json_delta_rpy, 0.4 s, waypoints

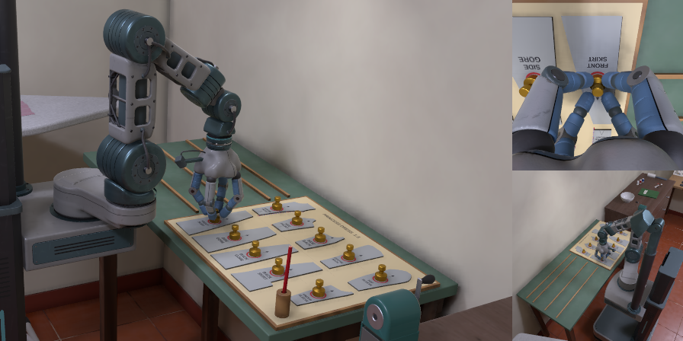R 342 -117 34, 0 0 -100, 72 70 0, 23, tips 0 -21 158, 21 0 158, 0 21 158, -20 0 157. Base. Camera -473 -1566 770, 50 79 -35, 86 -51 7

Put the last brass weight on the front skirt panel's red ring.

{"arm": {"position": {"x": 0.8, "y": -1.8, "z": 53.8}, "grip": 0.25, "thumb": {"thumb_x": 0.0, "thumb_y": -8.1, "thumb_z": 0.0}, "index": {"index_x": 8.3, "index_y": 0.0, "index_z": 0.0}, "middle": {"middle_x": 0.0, "middle_y": 8.9, "middle_z": -0.8}, "ring": {"ring_x": -9.1, "ring_y": 0.0, "ring_z": 0.0}}}
